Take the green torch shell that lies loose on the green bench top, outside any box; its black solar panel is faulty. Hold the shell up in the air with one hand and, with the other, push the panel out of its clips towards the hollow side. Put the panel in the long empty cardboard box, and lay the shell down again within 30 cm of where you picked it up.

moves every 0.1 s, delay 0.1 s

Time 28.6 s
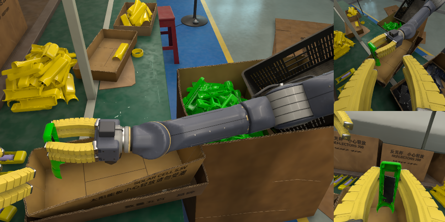C542 R433617358401487490491493599040e575614382 L433596322543553573585502448060e480587238

R501494497505500505500
hold
R500499500
hold
hold
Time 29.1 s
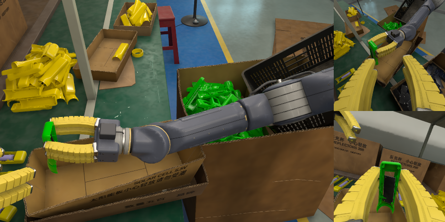C542 R433615357402481489492484598040e574612383 L433596322543553573585502448060e480587238

R500500502497501500500
R499500504494501500500
R498499507488501501500
R497498510483502501500
R497498511480502500500
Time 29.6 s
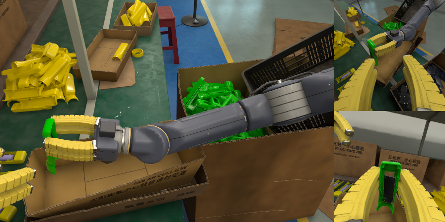C542 R433615359402479493493497600040e573612382 L433596322543553573585502448060e480587238

R498498511480503500500
R498497511481503501500
R498496510483503502500
R499495507488502503500
R500494503495502503500
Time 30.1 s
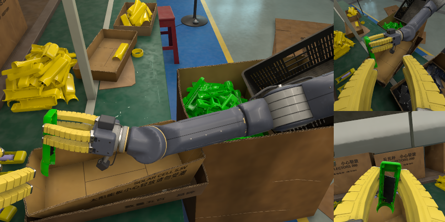C542 R431613365403477504497530595040e573612379 L433596322543553573585502448060e480587238

R501493500501502504500
R501493499503501505500
R501494498504501504500
R501495499
R501497499501500501500
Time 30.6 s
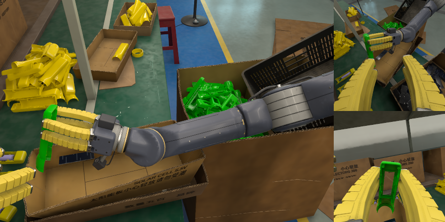C542 R432610365405471506498528596040e572611377 L433596322543553573585502448060e480587238

hold
hold
hold
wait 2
Re498496504
hold
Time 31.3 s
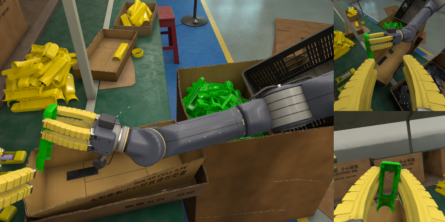C542 R432609365405470506497527596040e572611378 L433596322543553573585502448060e480587238

R500499501501501499500e499497507
R502497501502502497500e504502508
R504494502502503495500e508508506
R506493502502504494500e511514501
R507491502503505493500e512515497
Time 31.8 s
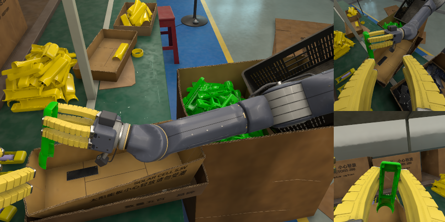C542 R433608365404475508502525597040e573612381 L433596322543553573585502448060e480587238

R507490502504505493500
R508489502504506492500
R509488503504507491500
R510486504505507489500
R512486505507507487500
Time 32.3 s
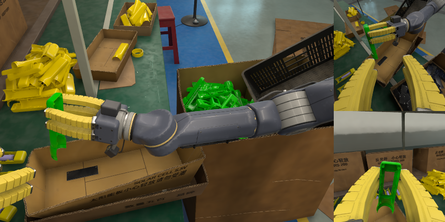C542 R437602366402488517515517597040e578617380 L433596322543553573585502448060e480587238

R514486506508506484500
R517488509510503480500e497484528
R519494513513498477500e499480539
R520502517514491476500e504477547 L500500500499500500500
R519508519514485476500 L500500500
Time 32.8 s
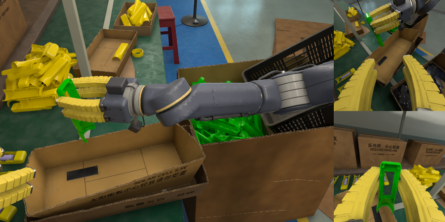C542 R446596371404516522521492598040e578612392 L433596322543553573585502448060e480587238

R518512522513481477500
R518514523513479476500
R519515523513479476500
R520515524513479475500
R520515524512480475500
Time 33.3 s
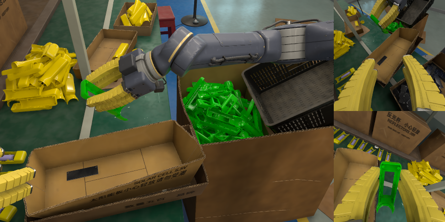C542 R456603382414552499479467592040e581592420 L433596322543554572585501448060e480587238

R520515525512480476500
R521518526512480476500
R522523528513480477500
R523528529512481478500
R524534530512482478500
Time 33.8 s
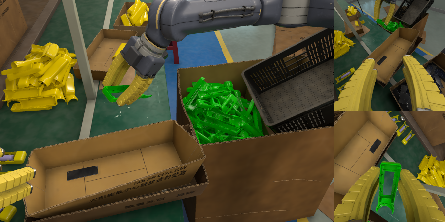C542 R468614395445583489435466568040e581570432 L433596322543554572585501448060e480587239

R525537531512482478500
R526539531513483479500
R526540531513483480500
R525541529512484481500
R522542527510485482500
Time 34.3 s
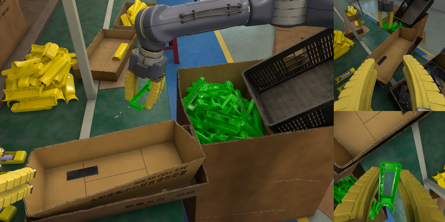C542 R481633410481598497408484536040e577568428 L433596322543554572585501448060e480587239

R518542522509488486500
R512543517507492491500
R507544511505496495500
R503544507
R501541504501500500500
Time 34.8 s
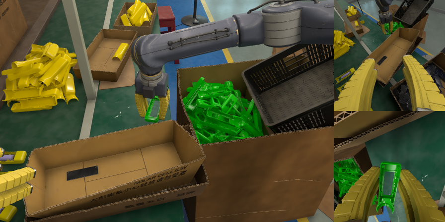C542 R488656419501600506402500519040e572576419 L433596322543554572585501448060e480587239

R500535502
R499526502
R499518501
R500511501
R500506500
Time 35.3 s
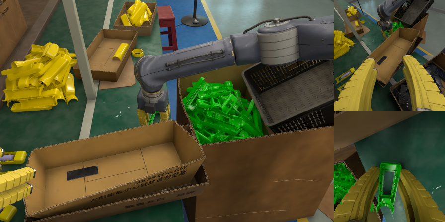C542 R488670421501600506402499520040e570585410 L433596322543554572585501448060e480587239

R499503500
hold
hold
R500500500500500500524
hold
hold
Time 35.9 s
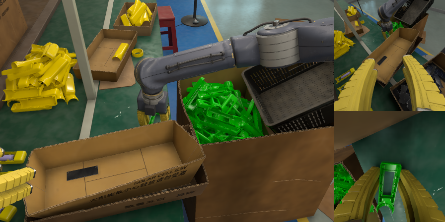C542 R488672421500600506402499520040e570586409 L433596322543554572585501448060e480587239

hold
hold
hold
hold
R500495500
R500489500
